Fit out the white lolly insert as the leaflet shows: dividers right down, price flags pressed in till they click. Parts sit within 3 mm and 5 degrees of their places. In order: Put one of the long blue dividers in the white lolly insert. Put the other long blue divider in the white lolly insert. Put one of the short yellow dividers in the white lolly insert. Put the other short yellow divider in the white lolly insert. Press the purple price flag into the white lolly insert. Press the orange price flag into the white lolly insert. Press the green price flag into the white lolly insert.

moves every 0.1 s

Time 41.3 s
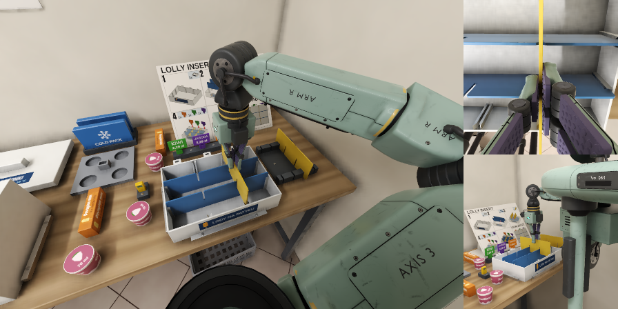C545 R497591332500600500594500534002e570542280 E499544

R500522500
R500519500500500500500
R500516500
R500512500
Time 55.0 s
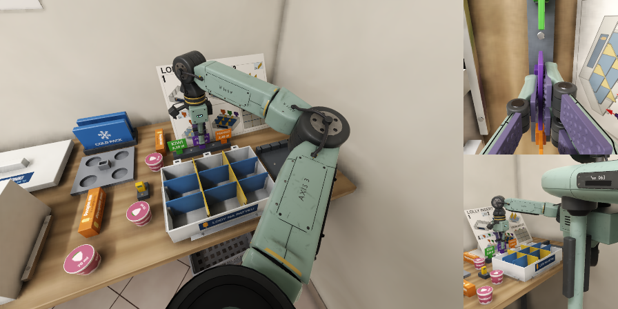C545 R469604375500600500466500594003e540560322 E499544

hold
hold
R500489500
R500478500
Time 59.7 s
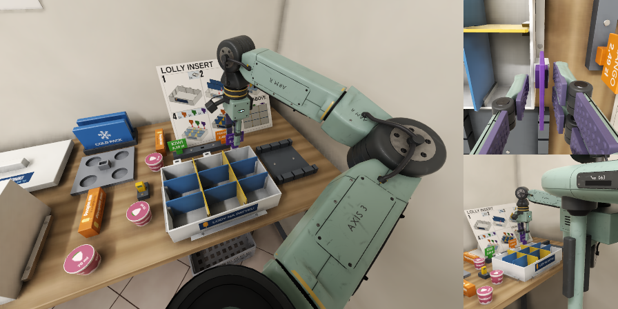C545 R499593363500600500465500594024e561553301 E499544

R499474502
R497466506
R491475516
R483497529
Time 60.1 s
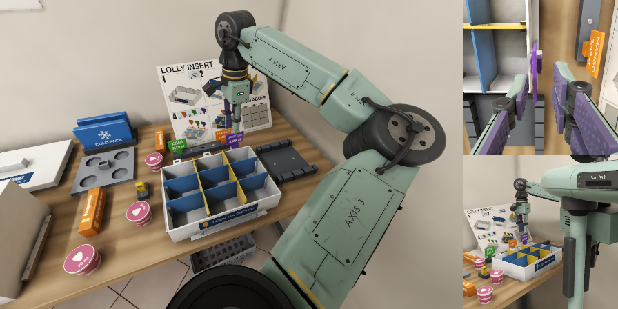C545 R498582365500600500465500594024e557547304 E499544

R479515537
R480521536
R485519527
R491517517
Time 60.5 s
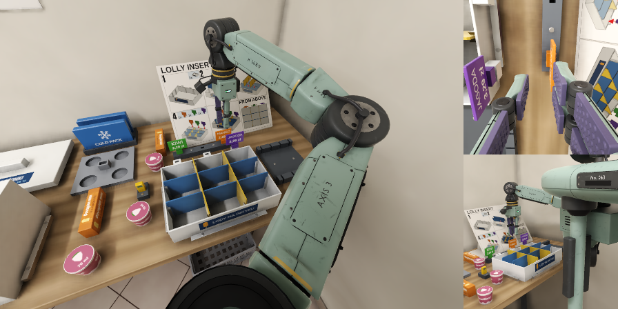C545 R490588380500600499465501594024e546550314 E499544

R495514508
hold
hold
hold
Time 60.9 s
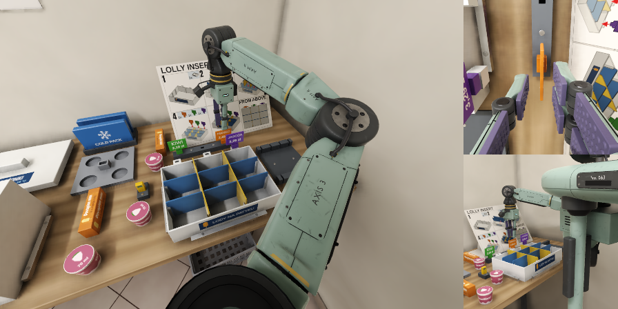C545 R489592382500600500465500594024e545552316 E499544

hold
R500508501
R501516501
R501524500
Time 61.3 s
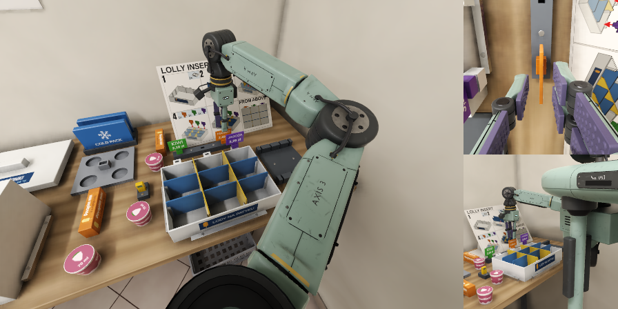C545 R489594382500600500465500594024e546553316 E499544

R501526500500500500476
R500522500
R500516500
hold
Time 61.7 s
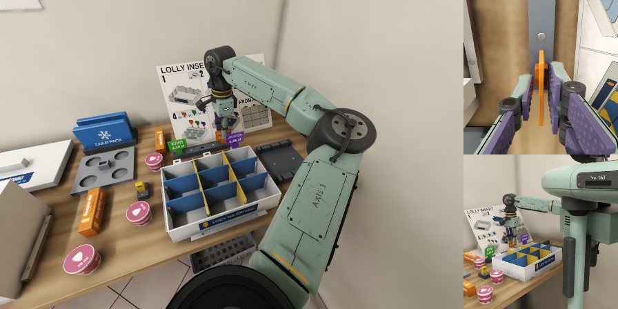C545 R489604382500600500465500594011e548558316 E499544

R501503500
R500500500
hold
hold
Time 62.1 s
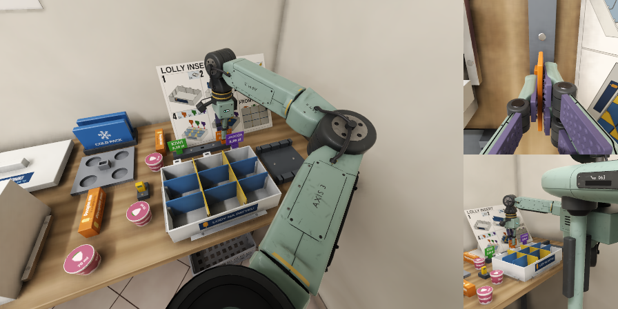C545 R489604382500600500465500594003e548558316 E499544

hold
R500490500
R500479500
R500467500
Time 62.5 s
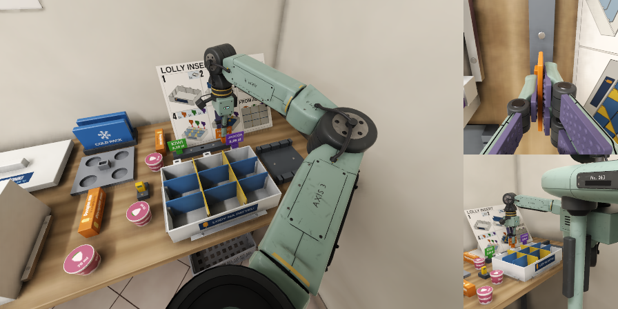C545 R489600382500600500465500594003e547556316 E499544

R497463497
R488465488
R477473477
R469485469
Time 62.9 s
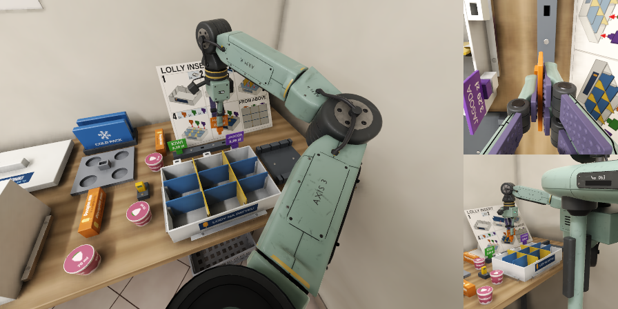C545 R484587377500600500465500594003e545549315 E499544

R465495465
R463500463
R463501463
R464500463
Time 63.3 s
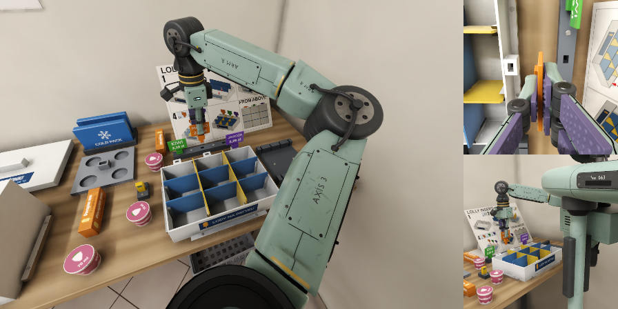C545 R469585363501600500465500594003e542546315 E499544

R465501464
R468501468
R473502473
R481505482
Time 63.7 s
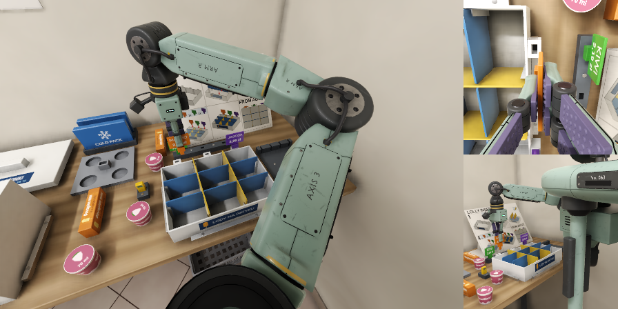C545 R456586349501600500465500594003e538543316 E499544

R488509489
R495507495
hold
hold
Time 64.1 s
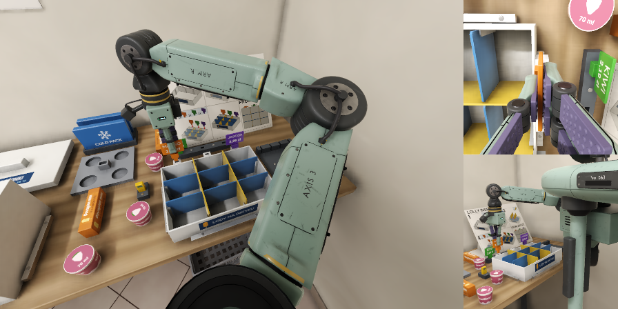C545 R453588346500600500465500594003e537543317 E499544

hold
R500501501499500500500
R500502502
R500503502
R500505501
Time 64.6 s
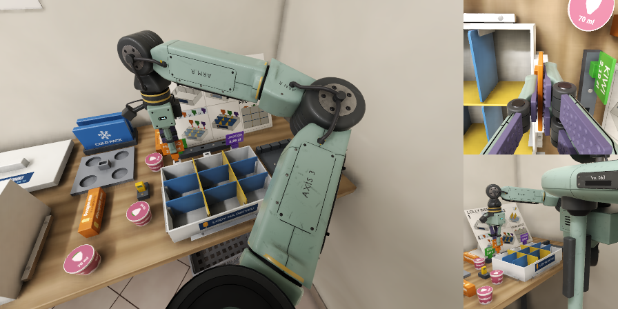C545 R453589347500600499465501594003e537544317 E499544

R500506500
R500506500
R500506500
R500506500
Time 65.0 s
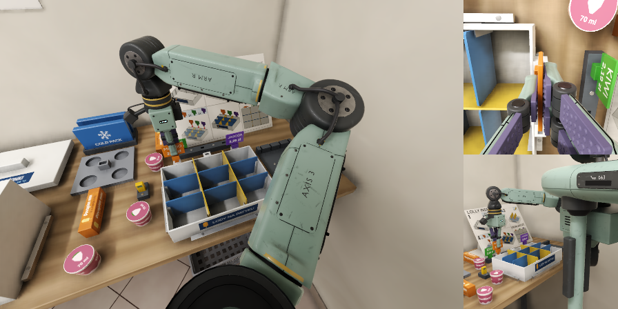C545 R453591347500600499465501594003e537545318 E499544

R500506500
R500506500
R501506500
R501506500
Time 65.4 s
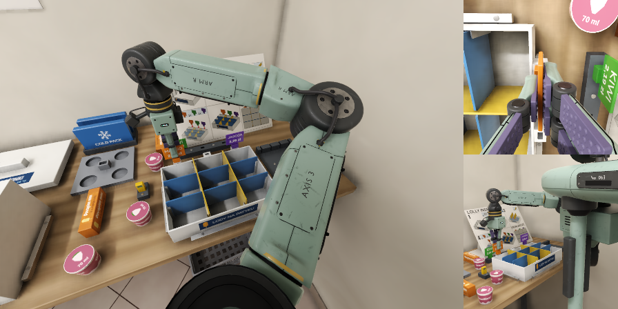C545 R453593347500600499465501594003e537546318 E499544

R500507500
R500510500
R500512500
R500501501
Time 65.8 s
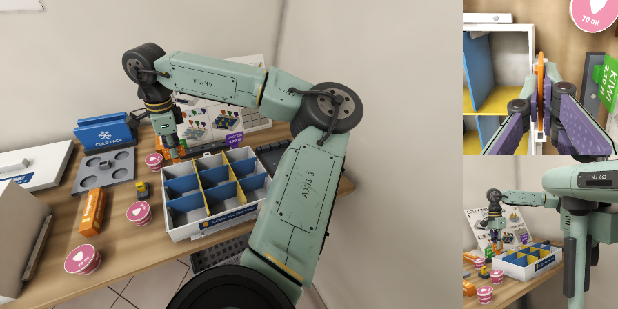C544 R453594347500600500465500594003e537546319 E499544

hold
R500500500
hold
hold
hold
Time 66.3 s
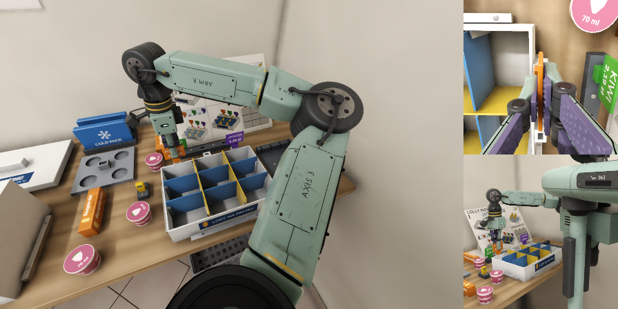C545 R453594347500600499465501594003e537546318 E499544

R500500500500500500518
hold
hold
hold
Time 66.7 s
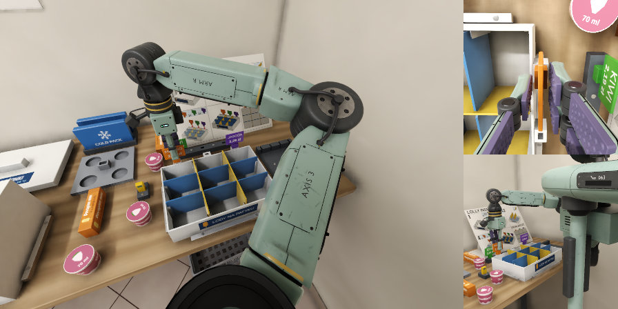C545 R453594347500600499465501594021e537546318 E499544

hold
hold
R501498500
R500490500
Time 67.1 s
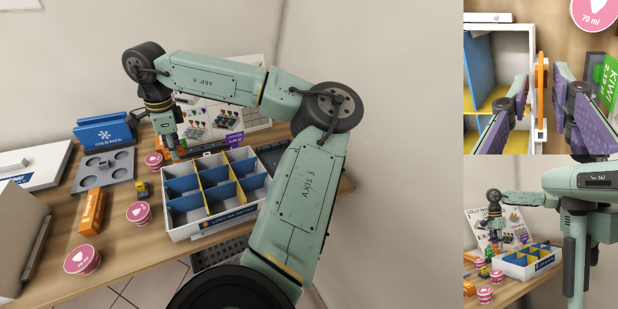C545 R453593347500600499465501594024e537546318 E499544

R500480500
R499469504
R498468511
R495485526
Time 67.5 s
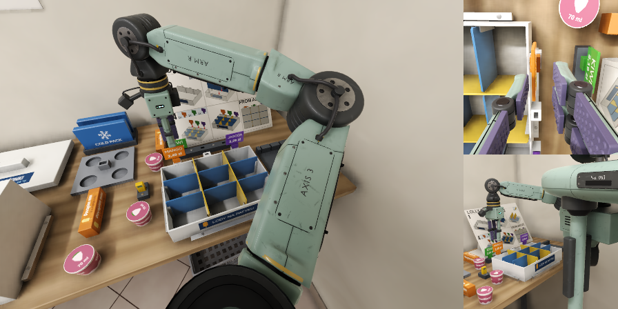C545 R452581350500600499465501594024e535542317 E499544

R493508538
R492519541
R493520536
R495519525
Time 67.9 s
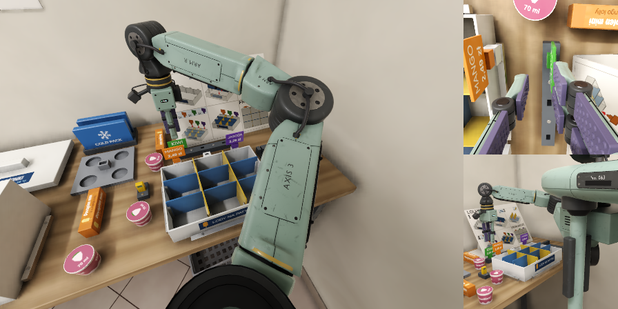C545 R450588366500600498465502594024e527545323 E499544

R497517514
R499510506
hold
hold
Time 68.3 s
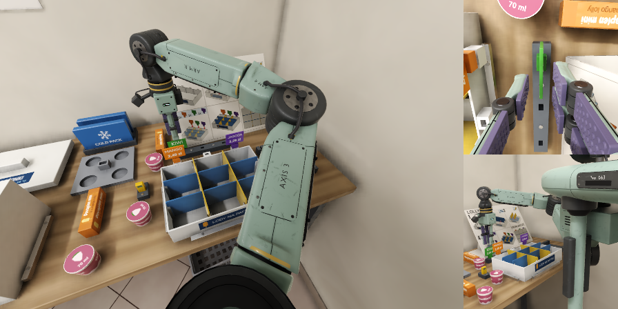C545 R449591368500600499465501594024e526548324 E499544

hold
R500508500
R500516500
R500524500
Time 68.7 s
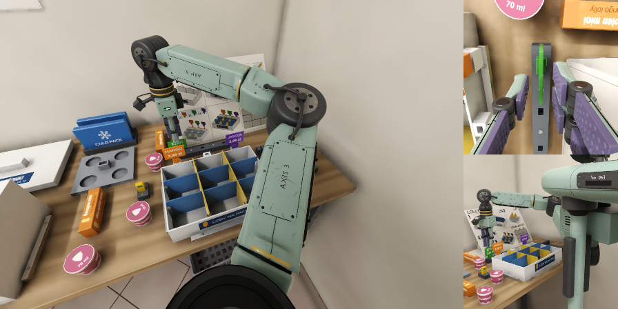C545 R449596368500600499465501594024e526549325 E499544

R500526500500501500476
R500522500
R501515500
R500509499
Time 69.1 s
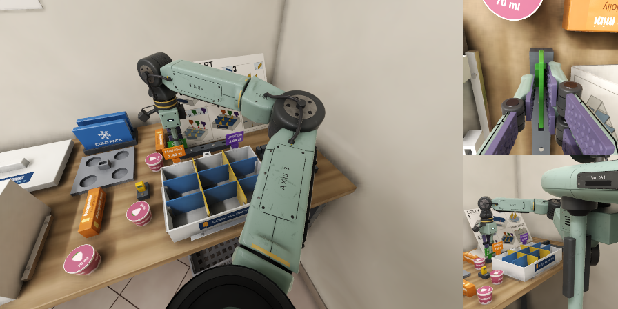C545 R449604368500600499466501594006e528553326 E499544

R500503500
R500500500
hold
hold
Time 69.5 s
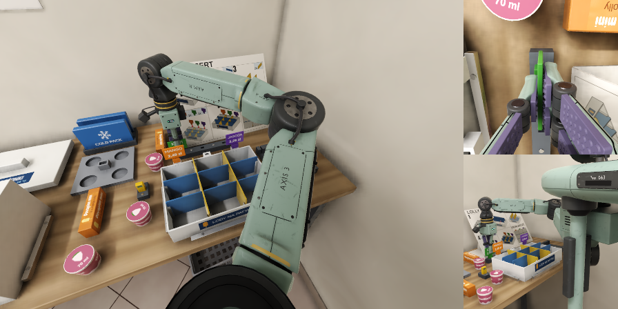C545 R449604368500600499466501594003e528553326 E499544

hold
R500490500
R500479500
R500466500
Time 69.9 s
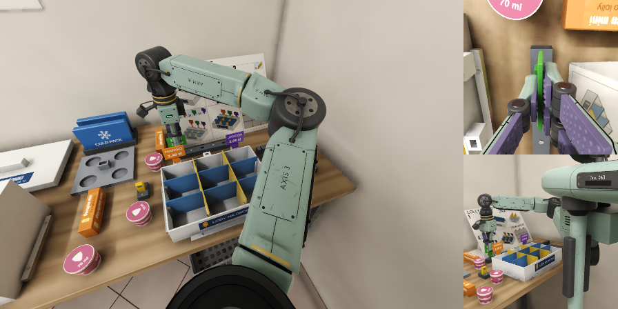C545 R449599368500600499466501594003e527552325 E499544

R503462498
R516465493
R531473486
R542486482
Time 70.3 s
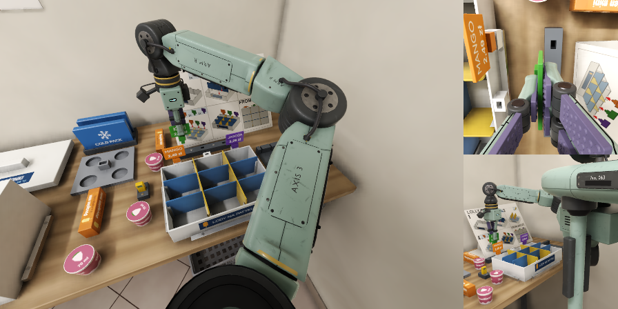C545 R457585364500600500466500594003e532545321 E499544

R545496480
R542501481
R536502483
R524506489
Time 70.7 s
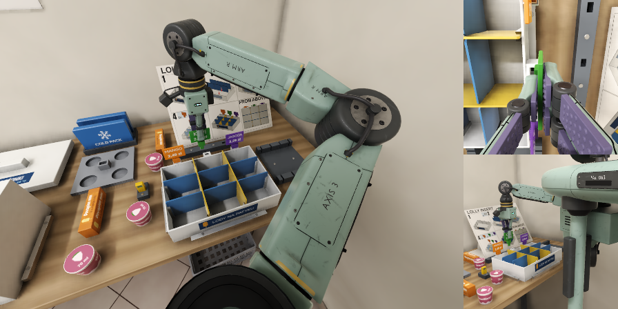C545 R474586356500600500466500594003e547546311 E499544

R514510493
R506508497
hold
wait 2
R500501500500499500500
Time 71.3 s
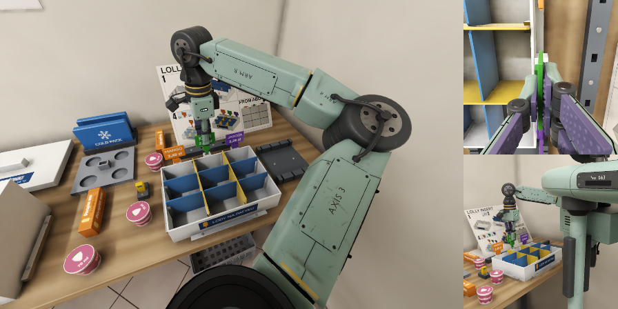C545 R476588355500600499466501594003e551547309 E499544

R500502501
R500504501
R499505500
R500506500
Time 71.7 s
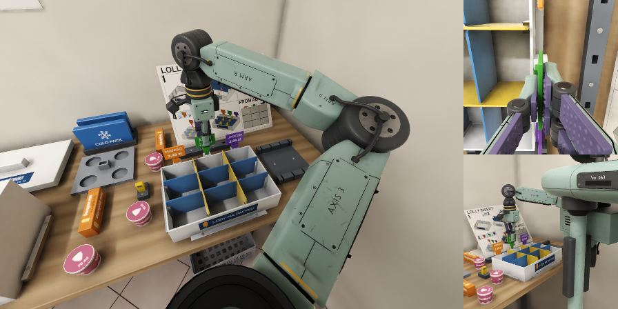C545 R476589355500600499465501594003e551548310 E499544

R500506500
R500506500
R500506500
R500506500
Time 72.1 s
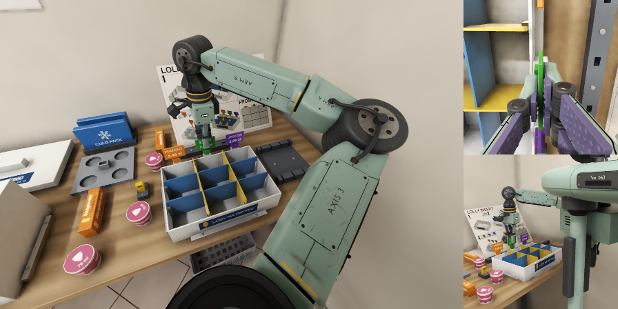C545 R476592355500600499465501594003e551549310 E499544

R500506500
R500506500
R500506500
R500508500
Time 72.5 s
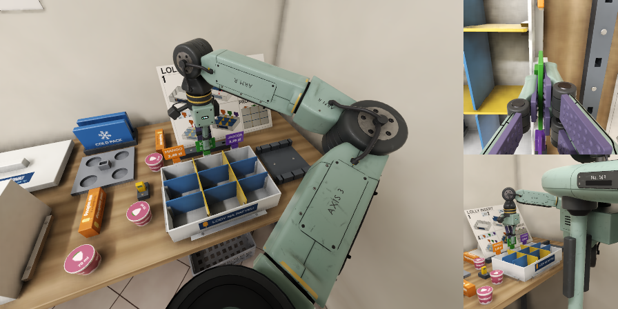C545 R476593356500600500465500594003e552550310 E499544

R500511500
R500513500
R500500501500500500500
hold
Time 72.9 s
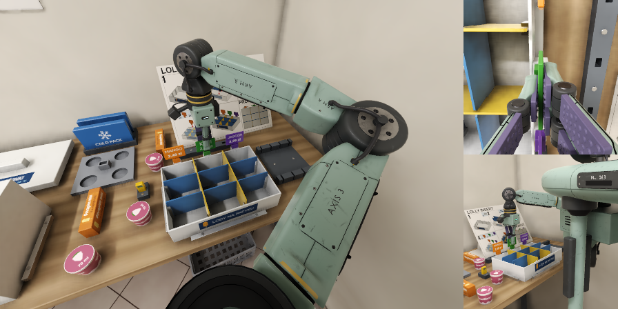C545 R476593355500600500465500594003e552550310 E499544

hold
hold
hold
hold
R500500500500500500518
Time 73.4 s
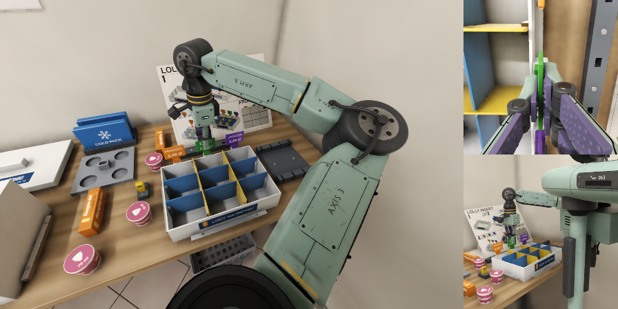C545 R476594356500600500465500594003e552550310 E499544

hold
hold
hold
hold
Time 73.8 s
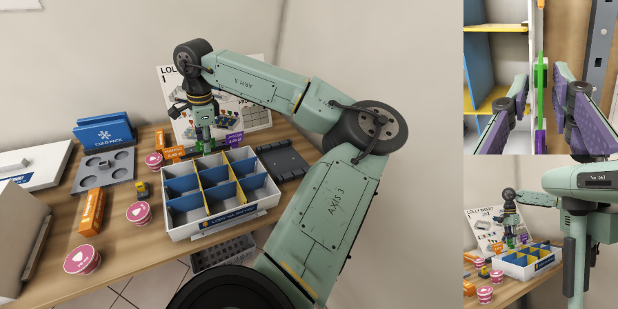C545 R476594356500600500465500594024e552550310 E499544

hold
R500499500
R500489500
R501477499500499500530
R506466498
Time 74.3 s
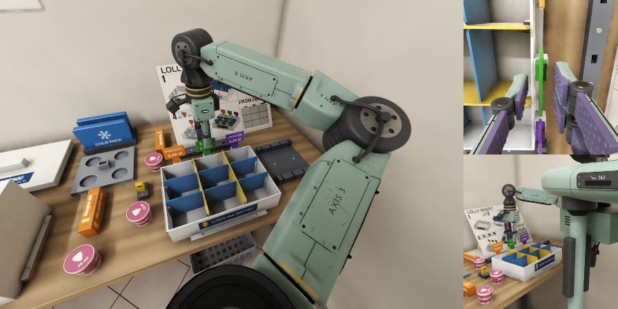C545 R476587355500600500465500594028e551548309 E499544

R514462496
R530471491
R544484486
R548492485
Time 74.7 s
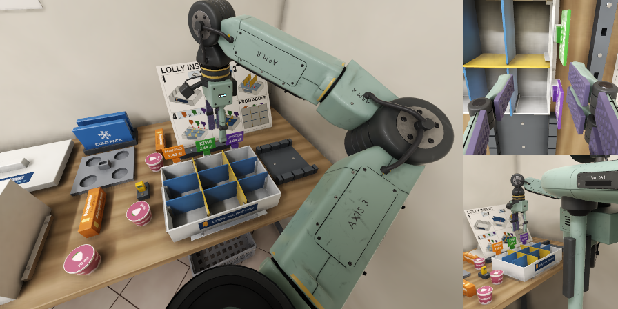C545 R487577352500600500465500594054e557545302 E499544

R545494486
R533495489
R523497493
R512499497
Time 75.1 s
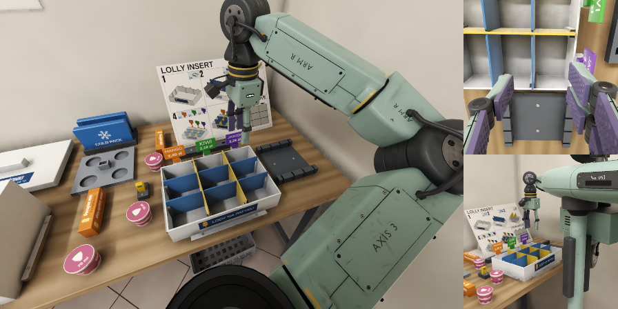C545 R503575347500600500465500594054e566547292 E499544

hold
R500500500
hold
hold
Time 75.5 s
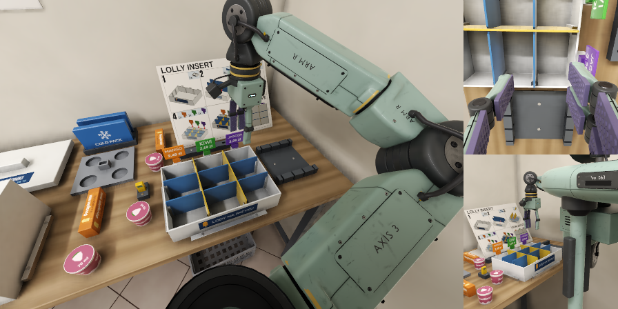C545 R503575347500600500465500594054e566547292 E499544

hold
hold
hold
hold
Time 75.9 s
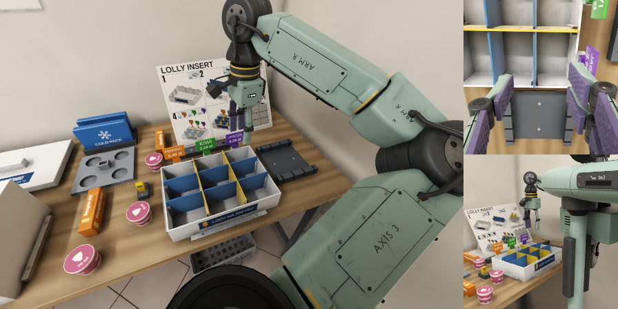C545 R503575347500600500465500594054e566547292 E499544

hold
hold
hold
hold
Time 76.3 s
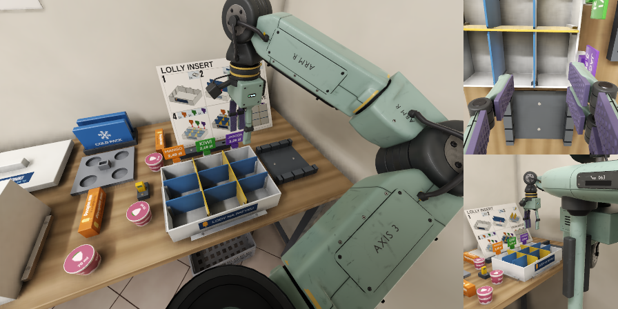C545 R503575347500600500465500594054e566547292 E499544

done
